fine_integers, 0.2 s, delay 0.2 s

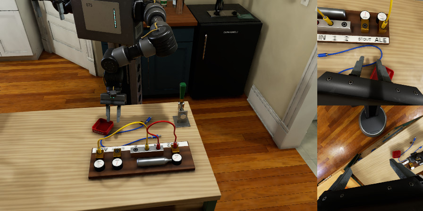R 361 -137 494, 0 0 -100, 0 100 0, 110. L 564 225 116, 45 9 -89, 19 -98 0, 35. Camera 1327 647 879, -75 -20 -62, -27 96 1
36136,-13722,49404,12,-31407,-25,11000,56420,22531,11639,-29923,-2807,-7326,3549

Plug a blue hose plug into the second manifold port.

36150,-13712,49395,14,-31411,-12,11000,47713,27382,10883,-31372,963,-223,3849
